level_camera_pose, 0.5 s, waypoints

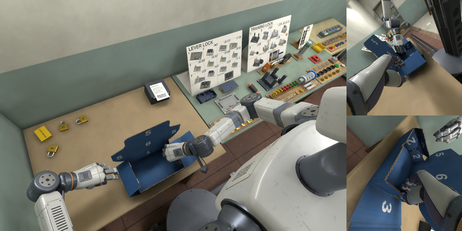R 93 895 337, -12 89 45, -92 7 -39, 0, tips 15 39 124, 21 52 126, 4 50 125, -12 49 120, -27 48 109. L -176 803 172, 21 97 10, -87 24 -44, 31, tips 17 -47 122, 21 -93 126, 4 -93 125, -11 -47 91, -23 -46 82. Base. Camera 934, 10 84 53, 99 -12 0
R523724334488589545408507461000t500500500i500500500m500500500r500500500l500500500 L456701293521597510413524456031t500500500i500500500m500500500r500500500l500500500 B500500500

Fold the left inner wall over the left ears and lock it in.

R523724334488589544408507460000t498523490i498481491m500498499r500499499 L462713290533592520420539454031r500485512l500493508
